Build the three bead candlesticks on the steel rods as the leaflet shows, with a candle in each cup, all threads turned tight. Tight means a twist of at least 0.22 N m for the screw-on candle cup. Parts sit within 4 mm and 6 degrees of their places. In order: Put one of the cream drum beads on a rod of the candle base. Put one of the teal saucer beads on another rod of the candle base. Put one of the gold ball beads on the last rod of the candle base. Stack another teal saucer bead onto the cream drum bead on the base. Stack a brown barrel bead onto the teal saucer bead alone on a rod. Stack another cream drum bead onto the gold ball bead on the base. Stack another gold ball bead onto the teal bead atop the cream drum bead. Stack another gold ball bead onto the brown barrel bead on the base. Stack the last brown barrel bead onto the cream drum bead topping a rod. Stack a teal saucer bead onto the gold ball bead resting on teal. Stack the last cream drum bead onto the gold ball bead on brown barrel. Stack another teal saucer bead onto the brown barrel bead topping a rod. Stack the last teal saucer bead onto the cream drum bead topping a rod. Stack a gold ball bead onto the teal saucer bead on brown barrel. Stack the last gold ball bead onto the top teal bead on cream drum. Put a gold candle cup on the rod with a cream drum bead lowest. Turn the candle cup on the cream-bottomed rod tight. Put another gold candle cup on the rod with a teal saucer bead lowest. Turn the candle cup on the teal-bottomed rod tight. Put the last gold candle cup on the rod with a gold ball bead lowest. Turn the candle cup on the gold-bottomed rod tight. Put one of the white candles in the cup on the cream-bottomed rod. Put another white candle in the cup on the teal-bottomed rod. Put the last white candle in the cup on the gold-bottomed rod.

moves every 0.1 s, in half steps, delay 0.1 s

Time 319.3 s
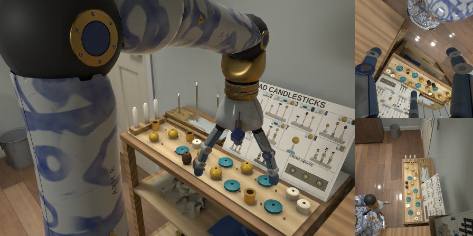C528 R525593371499600500427499568142t500418647i571541647m429541647e475513310

hold
B501504500
B503514499
B506528497
B509539496
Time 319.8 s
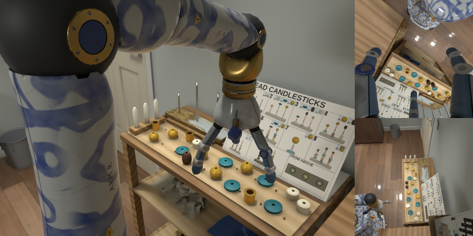C528 R524593374499600500427499568142t500418647i571541647m429541647e474513311

B510545496
B510545496
B509541496
B507531497
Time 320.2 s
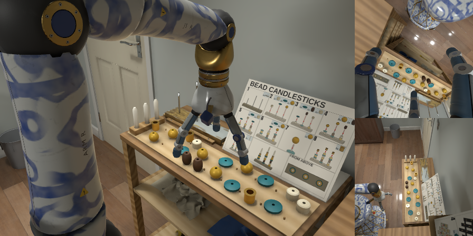C528 R513593390499600500428500569142t500418647i571541647m429541647e462513329

B504518498
B502508499
B505509499
B511516499
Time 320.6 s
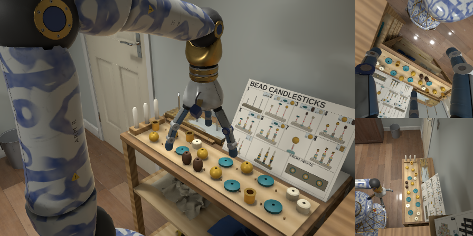C528 R510593394499600500428499569142t500418647i571541647m429541647e459513333

B517524498
B521531497
B526538496
B530545495
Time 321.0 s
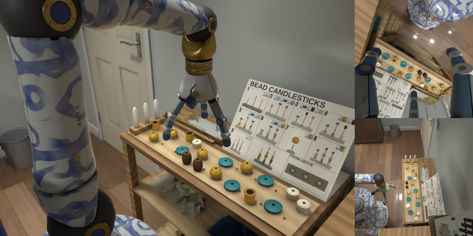C528 R508593409499600500429499570142t500418647i571541647m429541647e456513349

B534551494
B536554494
B539557494
B540559493
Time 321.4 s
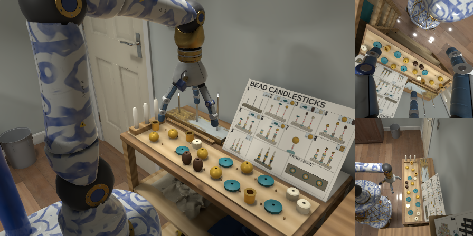C528 R504593431499600500430499571142t500418647i571541647m429541647e452513368

B541560493
B540560494
B538558494
B536554494
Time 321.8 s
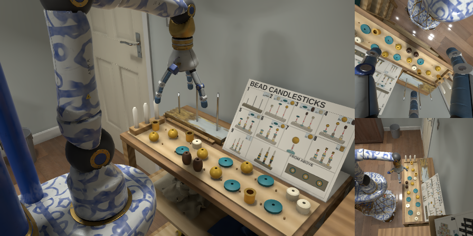C528 R499593462499600500431499573142t500418647i571541647m429541647e446513404

B534550494
B530544495
B526538496
B521531497
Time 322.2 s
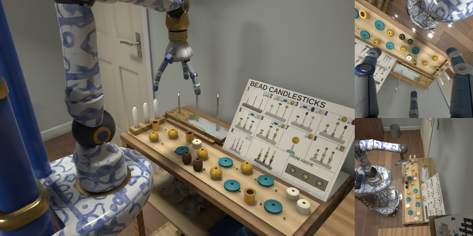C528 R497593482499600500432500573142t500418647i571541647m429541647e443513422

B516524497
B510515498
B505507499
hold
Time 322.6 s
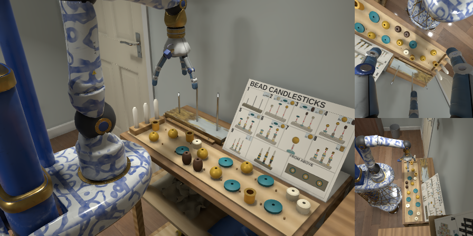C528 R496593492499600500433500574142t500418647i571541647m429541647e441513434

hold
hold
R504508502t500502500i498499500m502499500
R505518503t500508500i493496500m507496500
R507528503500502500500t500512500i490494500m510494500
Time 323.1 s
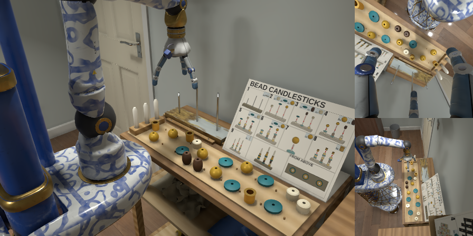C528 R496594492499600500433499574142t500419647i569540647m431540647e442513435

R509536504500504500500t500511500i491495500m509495500
R511544505t500508500i491495500m509495500
R513550506500504500500t500506500i491495500m509495500
R513552506t500505500i491495500m509495500
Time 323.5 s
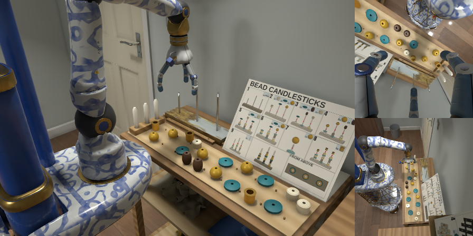C528 R498601493499600500434499575120t500432647i559534647m441534647e445513437

R515552507501504498500t500505500i491495500m509495500
R515552507501504498500t500507500i491495500m509495500
R514552509500506500500t500507500i491494500m509494500
R512554508500506500500t500508500i490494500m510494500
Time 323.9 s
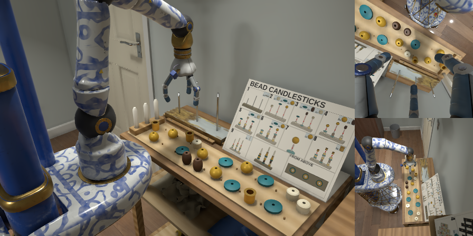C528 R501614494499600500437500577096t500440647i547527647m453527647e452515443

R513554506t500508500i490494500m510494500
R515552507501504498500t500508500i490494500m510494500
R516552508501506498500t500508500i489494500m511494500
R515552507503506499500t500509500i490494500m510494500
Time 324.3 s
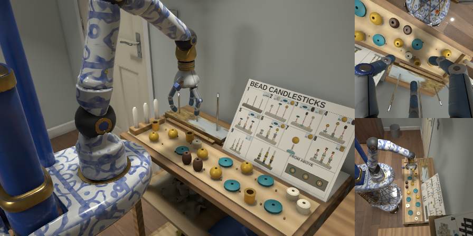C528 R504624496499600499439500579075t500449647i537521647m463521647e457516447

R515552507502504501500t500512499i495497499m505497499
R515552507500504500500t500512500i496498500m504498500
R516552508501506498500i499499500m501499500
R516552508501506498500t500502499i494497498m506497498
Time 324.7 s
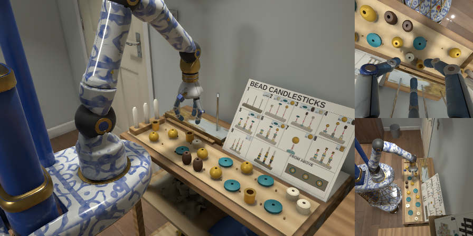C528 R507635497499600500442499581053t500462647i528516647m472516647e464520452

R515552505t500502500i499500500m501500500
R515550507500504500500t500503499i498499499m502499499
R515546507t500506499i495497499m505497499
R512538508501504498500t500501500i501501500m499501500
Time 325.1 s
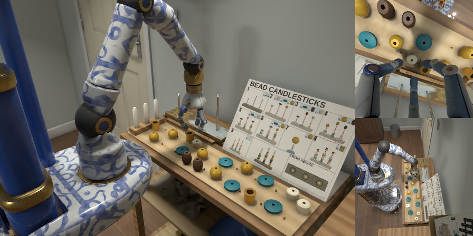C528 R510646499499600500445499583046t500466646i525515646m475515646e472524458

R509532504t500501500i499500500m501500500
R505524503t500500501i504502501m496502501
R504518502
hold
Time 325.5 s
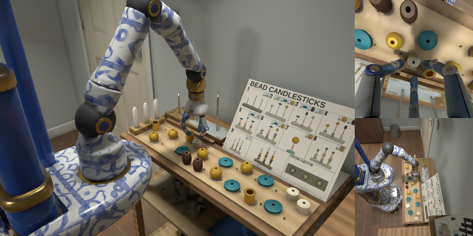C528 R512653500499600500446500584043t500469646i525515646m475515646e476529462

R500502500
hold
hold
R500516500
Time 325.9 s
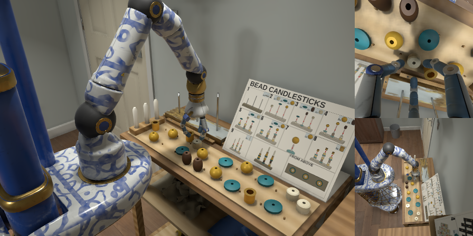C528 R513654500499600500446500584046t500469647i527515646m473515646e477529462

R500532500t500502500i498499500m502499500
R500538500t500504499i496498499m504498499
R500536500t500502500i498499500m502499500
R500530500t500503499i497498499m503498499
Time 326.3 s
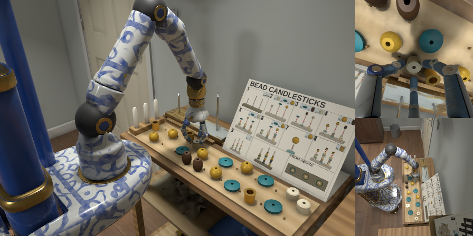C528 R513660500499600500446500584041t500471646i525514646m475514646e479531464

R500524500t500499501i501500501m499500501
R500512500t500499500
hold
R500500500
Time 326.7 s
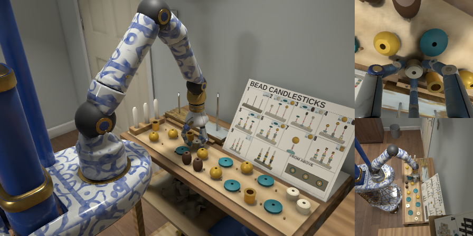C528 R513664500499600500446500584041t500471646i525514647m475514647e482534467

Rt500505500i495497500m505498500
Rt500504501
Rt500504501i495497500m505497500
Rt500505500i499500500m501499500
Rt500503499i496498499m504498499
Rt500506497i492496496m508496496
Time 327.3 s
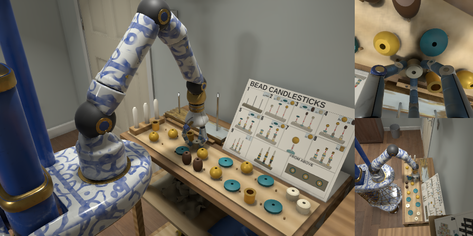C528 R513664500500600500446500584034t500476647i522512648m478513648e482534467

Rt500508496i487493494m513493494
Rt500509496i487493494m513493494
R500486500
R500464500t500508497
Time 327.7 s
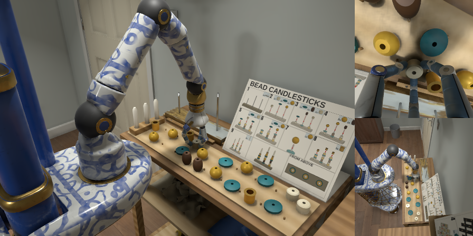C528 R513664500500600500446500584032t500477646i521512647m479512647e482534467

R494440508500502500500
R485424522
R477420545500502500500
R468428569499504502500
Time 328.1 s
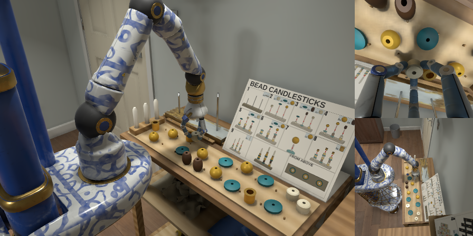C528 R511651503500600500447500585032t500477646i521512647m479512647e473527462

R461438588499504502500
R461448599
R464454602500504500500
R467458604
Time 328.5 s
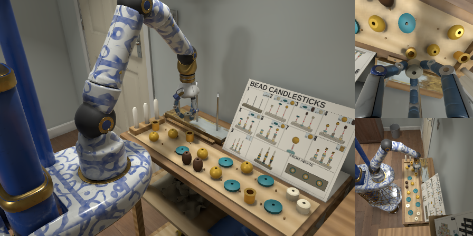C528 R503639521499600500449500586032t500477646i521512647m479512647e468527468

R471460606502504501500
R477460606502504501500
R481458608502504501500
R483456609502504501500
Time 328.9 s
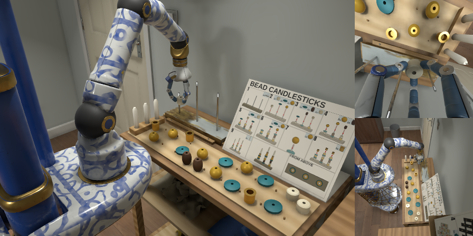C528 R498631540499600500452500588032t500477646i521512647m479512647e467531475

R489458601
R495464586i487494494m513495495
R497476563501502498500
R499488539
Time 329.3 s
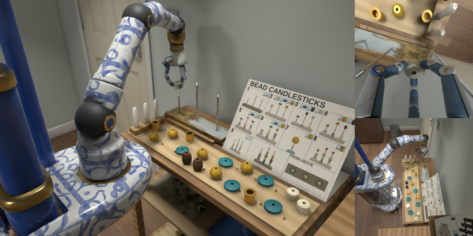C528 R495622563499600499453500588032t500477646i521512647m479512647e467544490

R501496518
R504498506502500501500
R502500501
hold
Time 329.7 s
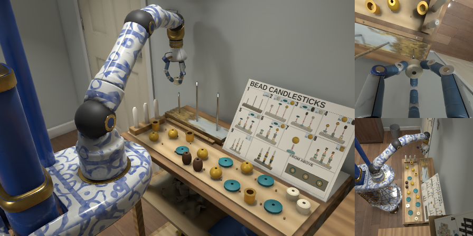C528 R495621567499600500454500589032t500477646i521512647m479512647e468546491

hold
R503522499503500499500
R504544500
R504550500
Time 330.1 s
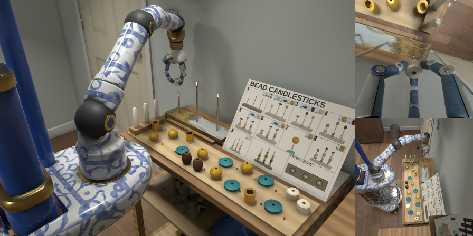C528 R495626567499600501454499589032t500477646i521512647m479512647e468546491

R503542499
R501534498501500498500
R501530498
R500538500
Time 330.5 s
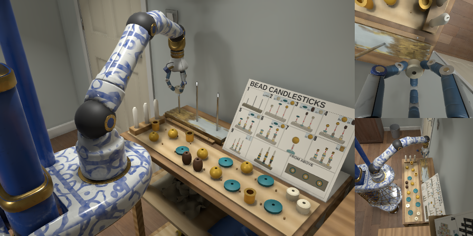C528 R496633567500600501454499589032t500477646i521512647m479512647e469548492

R500550500
R500566500i486495495
R500574500
R500576500
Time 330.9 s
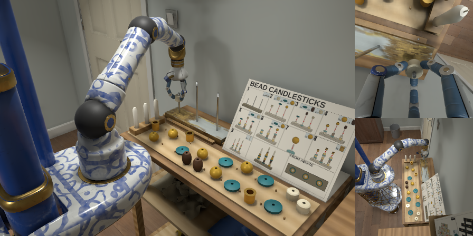C528 R496646567500600501454499589032t500477646i521512647m479512647e470553495

R500572500
R500554500
R500536500
R501518498
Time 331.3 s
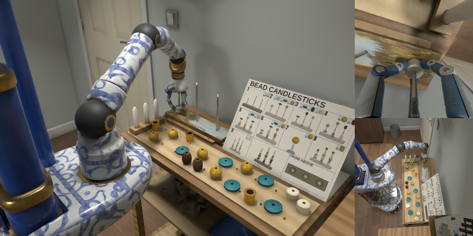C528 R496658567500600501454499589032t500477646i521512647m479512647e471557498

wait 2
R500500500
Rt500505498i490496496m510496496
R500498500t500502499i496499499m503499499
R500494500t500499500i501500500m499500500
